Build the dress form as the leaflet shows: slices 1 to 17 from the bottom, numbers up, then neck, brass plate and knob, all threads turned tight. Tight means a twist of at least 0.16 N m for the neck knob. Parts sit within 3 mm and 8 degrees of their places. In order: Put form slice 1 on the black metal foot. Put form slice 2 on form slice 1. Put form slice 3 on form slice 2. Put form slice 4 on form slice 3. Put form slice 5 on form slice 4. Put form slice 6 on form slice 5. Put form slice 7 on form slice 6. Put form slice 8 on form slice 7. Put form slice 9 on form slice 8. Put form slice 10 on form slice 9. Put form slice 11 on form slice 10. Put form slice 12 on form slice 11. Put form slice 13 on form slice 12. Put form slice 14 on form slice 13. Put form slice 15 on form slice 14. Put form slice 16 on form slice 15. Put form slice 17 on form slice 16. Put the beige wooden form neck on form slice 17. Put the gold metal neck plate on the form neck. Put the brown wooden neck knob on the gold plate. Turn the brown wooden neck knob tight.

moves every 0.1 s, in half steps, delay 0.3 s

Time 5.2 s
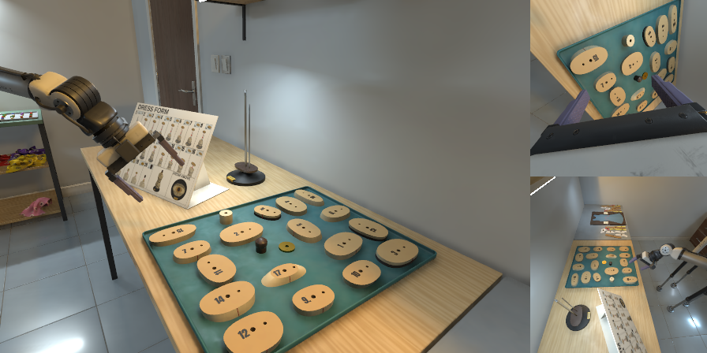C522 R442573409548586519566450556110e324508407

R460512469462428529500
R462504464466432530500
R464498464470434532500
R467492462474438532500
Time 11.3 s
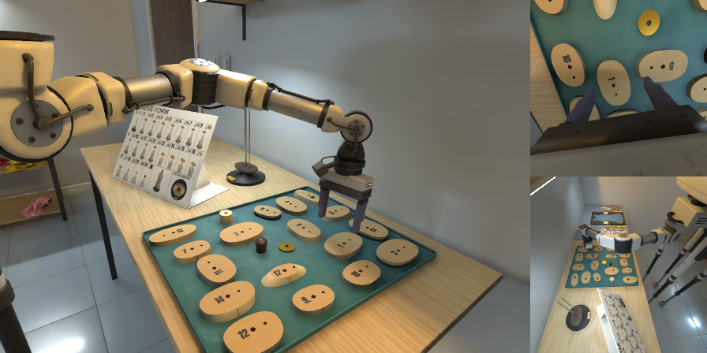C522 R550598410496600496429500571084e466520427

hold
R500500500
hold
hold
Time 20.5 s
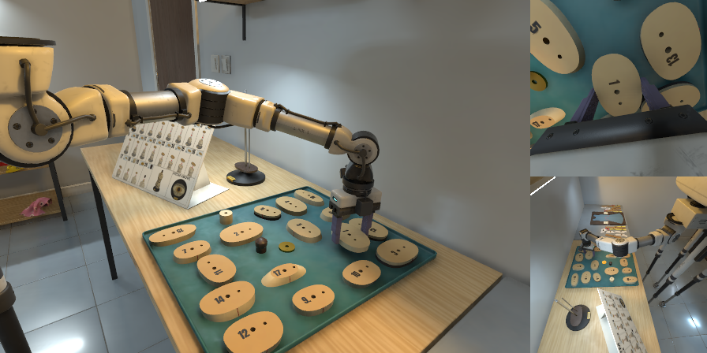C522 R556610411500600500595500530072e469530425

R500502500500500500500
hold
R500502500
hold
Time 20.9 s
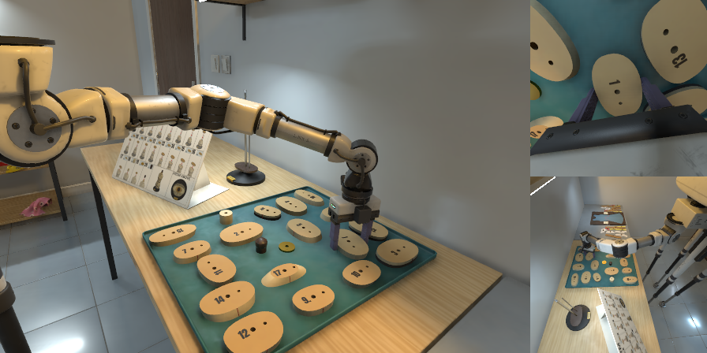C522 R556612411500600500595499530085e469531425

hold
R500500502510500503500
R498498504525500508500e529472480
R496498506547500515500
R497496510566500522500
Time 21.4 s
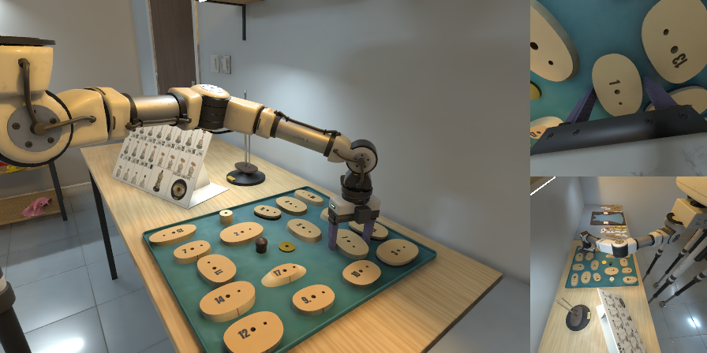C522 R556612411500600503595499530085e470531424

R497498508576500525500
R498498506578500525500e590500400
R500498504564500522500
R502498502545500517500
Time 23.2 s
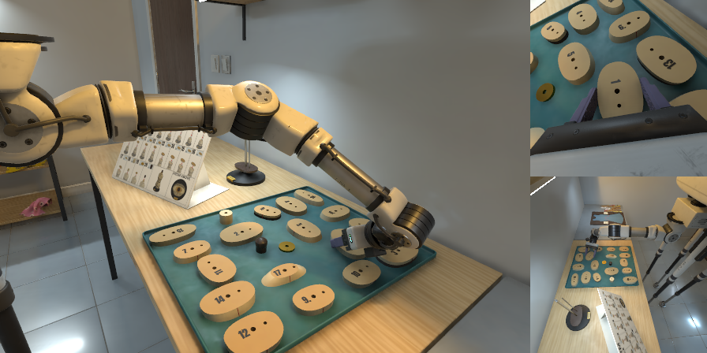C522 R555610412478564574595499530072e495528396

R498494500
R496480502
R489452513
R478432524500498500500e480444531
R463416543500496500500e463428547
R448412560498494500500e450426557
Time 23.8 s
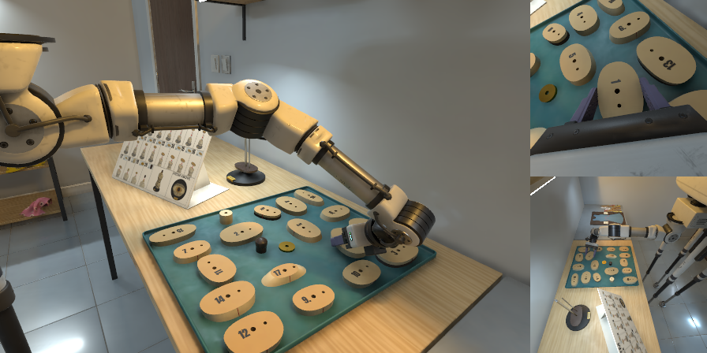C522 R555607413477564573595500530071e493525399

R439416572498492500500e434426562
R433418577498492500500e430428557
R431422579498492500500e425432551
R431426579498492500500e421438545
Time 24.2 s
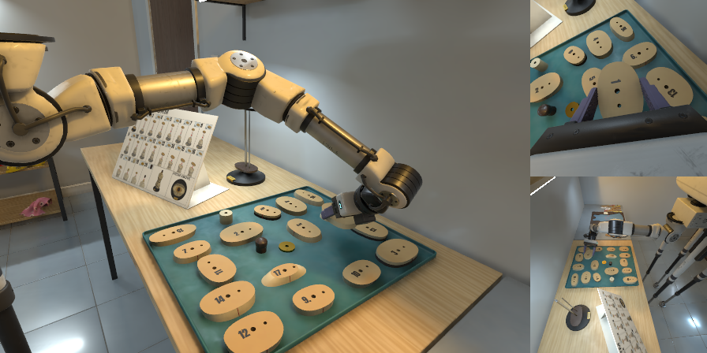C522 R546589423475565572595500532071e483509411

R431428581500492500500e420442537
R431430583500492500500e416460540
R431432585500492500500e414472540
R430436587500492500500e418470529
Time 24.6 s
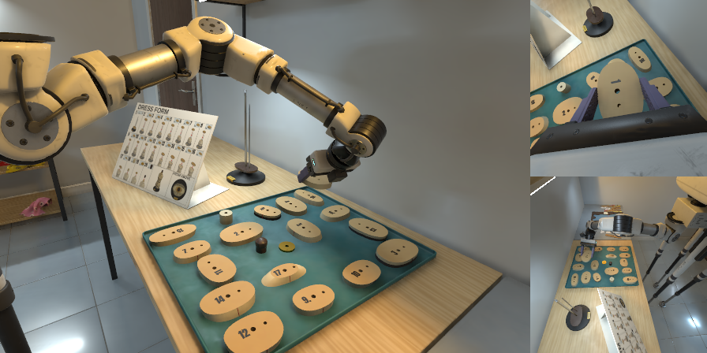C522 R531573440472566570593500538071e466495421

R430436589500492500500e420480527
R432436587500490500500e421488525
R432436589502490502500e427490519
R430436589502490502500e433496516
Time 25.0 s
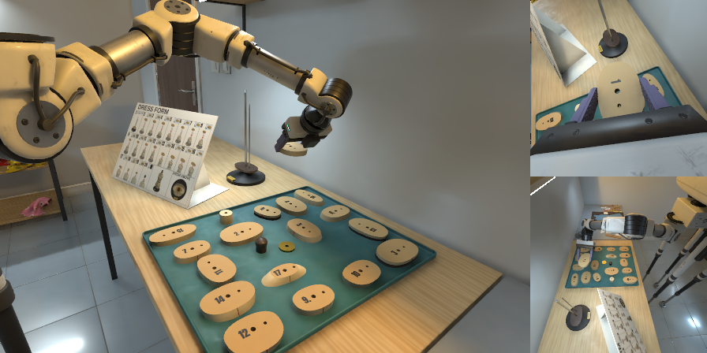C522 R516558459468566568590500543071e447489428

R430436587502490502500
R430436587502490502500
R432434587502490502500e452498507
R433438583502488500500
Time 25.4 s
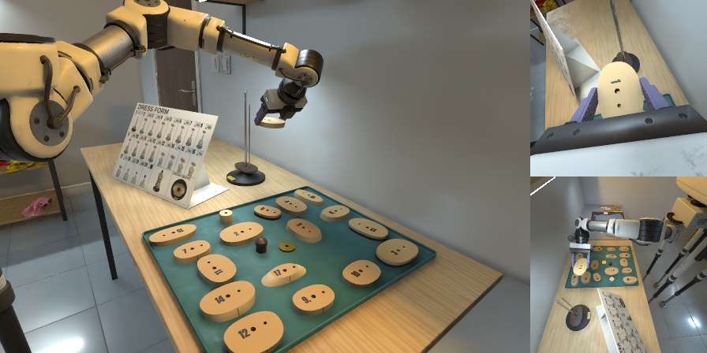C522 R500544478463566565587500550071e432487432

R441448572504490500500
R454454559504492502500
R469468540
R481482523
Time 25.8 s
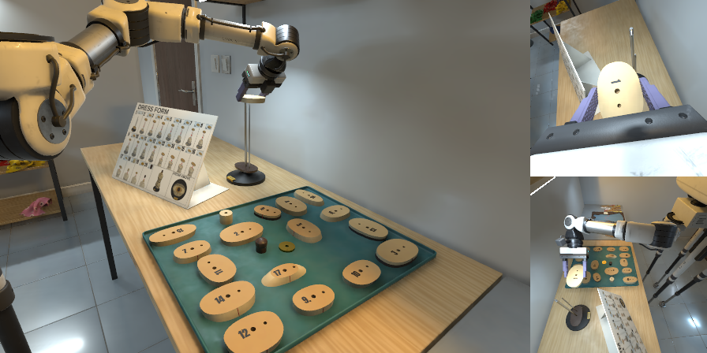C522 R485531496457565562582500557071e423486432

R491492511500498500500
R498498504500498500500
R502500500
hold
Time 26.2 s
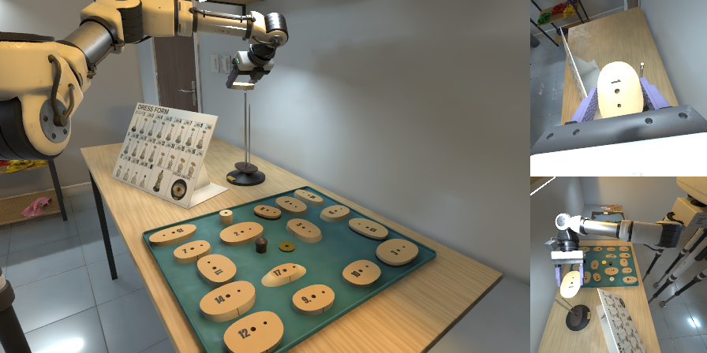C522 R479525504455564562581500559071e422485432

R500500498
hold
R500500504500498500500
R501500510500494500500
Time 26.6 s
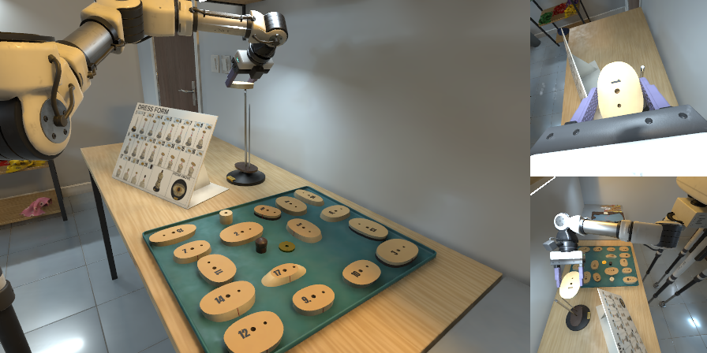C522 R479524504454564562580500559071e422485432

R503502522500494500500
R506502538
R511500551
R514500561502500500500
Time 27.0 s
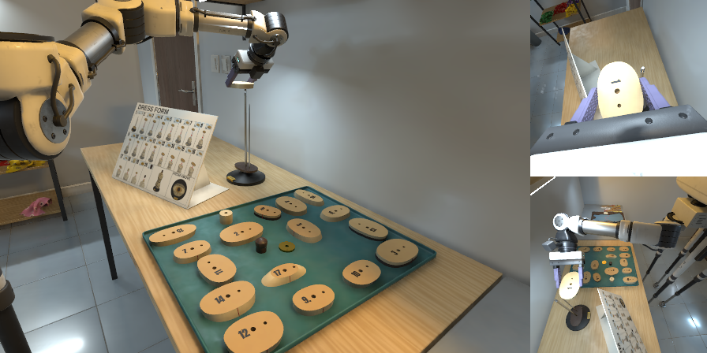C522 R479525505453564560579500562071e425487433

R512504557
R509504548
R508506532
R505510516
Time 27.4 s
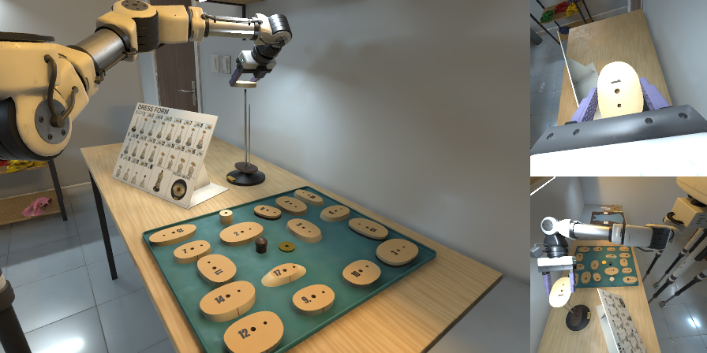C522 R481525516452564560578500563071e434492434

R500514506
R500514502e500502500
R500512500e500498498
hold
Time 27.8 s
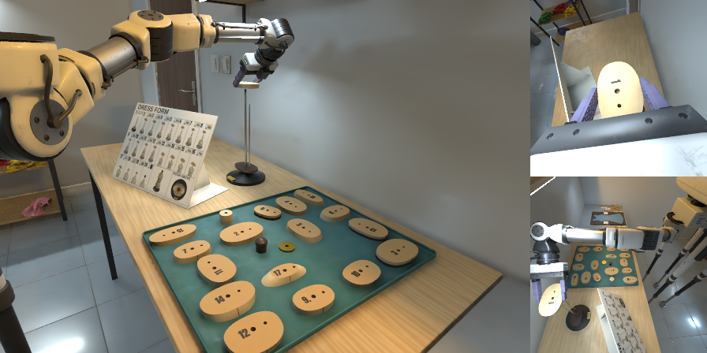C522 R482527522452564560578500562071e437495434

hold
R500500500
R500494500
hold
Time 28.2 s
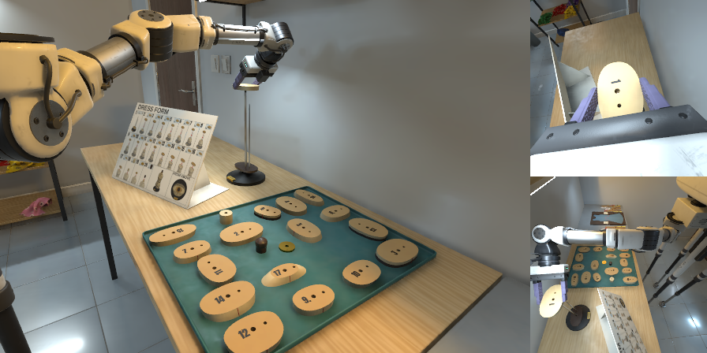C522 R482528522452563561578499562071e437495434

R498496502
R498500502
R500504502
R500508500
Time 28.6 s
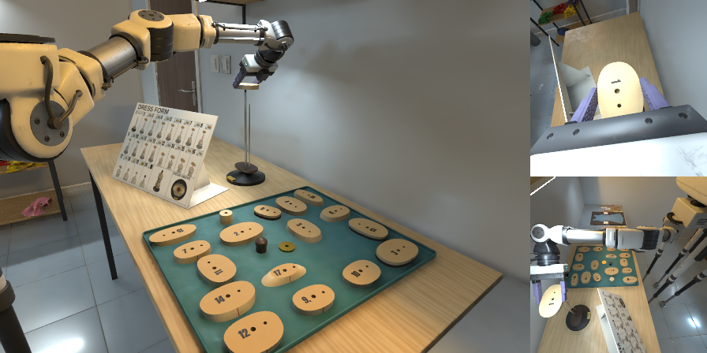C522 R482527523452564560578500562071e437494434

R500510500
R500508500
hold
hold
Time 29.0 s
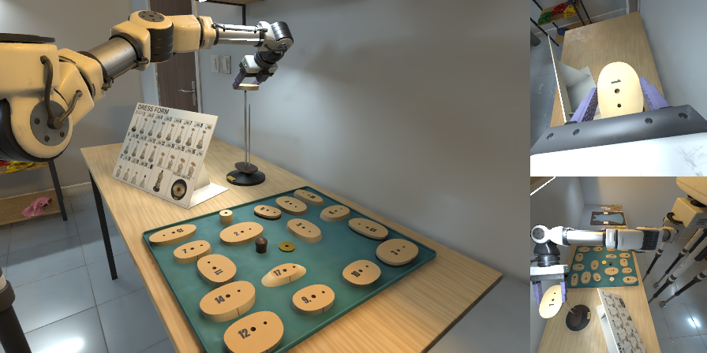C522 R482528523452564561578500562071e437495434

R500500500
R500494500
hold
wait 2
R500502500
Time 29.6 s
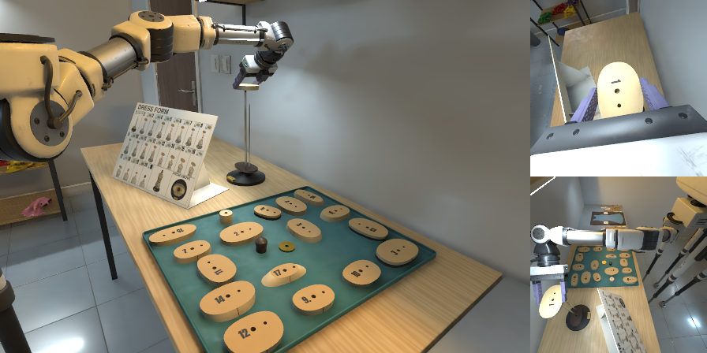C522 R482527523452564560578500562071e437495434

R500508500
R498512500
hold
hold
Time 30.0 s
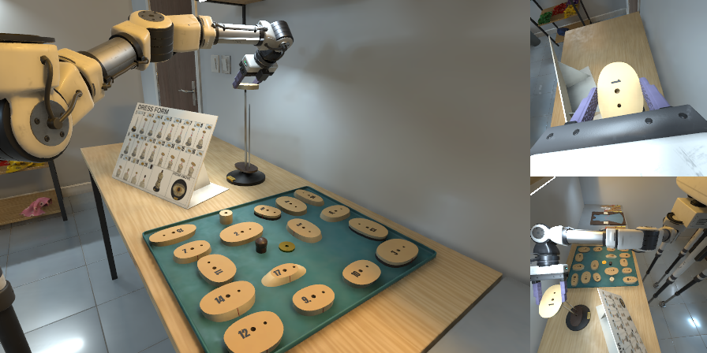C522 R482528523452564560578500562071e437495434

R500500502
R500494500
R502492498
R504494494
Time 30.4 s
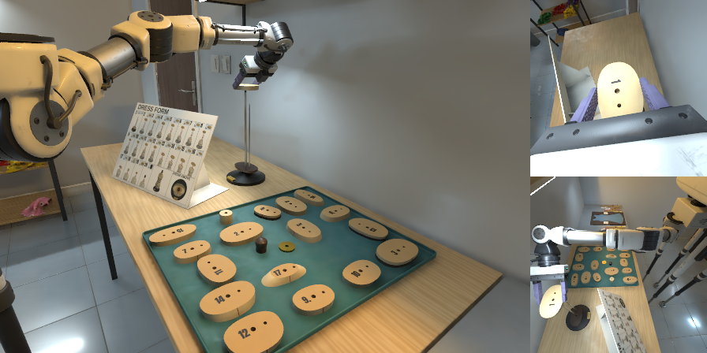C522 R482528523452564560578500562071e437495434

R504500494
R502504498
R500508500
R500512500
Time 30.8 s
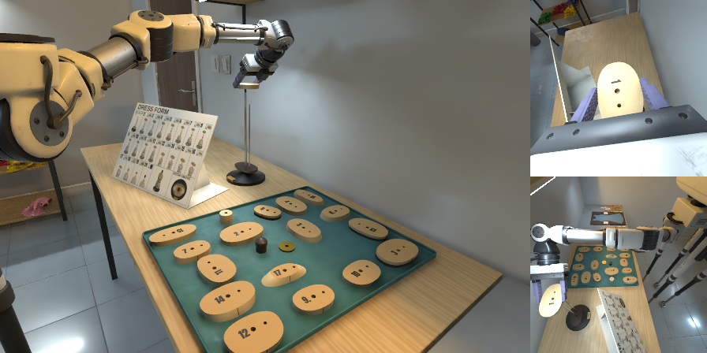C522 R483527522452564560578500562071e437495434

hold
hold
hold
R500504500
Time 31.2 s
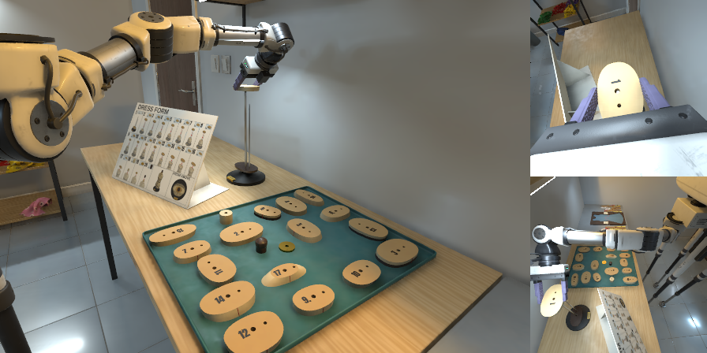C522 R483529522452564560578500562071e437495434

R500510500
R500512500
R500510500
R500508500
R500510500
